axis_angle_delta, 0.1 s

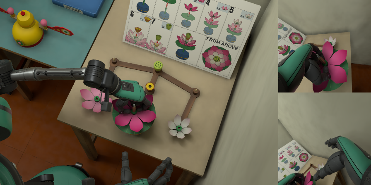R 439 63 298, 41 79 -46, 91 -36 18, 96, tips 15 -12 123, 21 106 124, 4 106 125, -13 107 122, -28 104 102. L 437 254 126, -2 -29 -96, -100 0 2, 9, tips 18 -29 107, 18 -62 108, 6 -44 68, -10 -41 60, -22 -41 55. Base. Camera 378 -141 1343, 7 35 -93, 99 -17 1

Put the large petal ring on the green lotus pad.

right position: 0.0 0.0 0.0; thumb: 0.0 0.0 0.0; index: 0.0 0.0 0.0; ring: 0.0 0.0 0.0
left position: 0.0 0.0 2.1; rotation: -0.23 -0.96 0.18 0.1; gripper: 1.5; thumb: -0.1 0.5 0.0; index: -0.1 -0.6 0.0; middle: 0.0 0.0 0.0; ring: 0.0 0.0 0.0; little: 0.0 0.0 0.0
base: 0.0 0.0 0.0
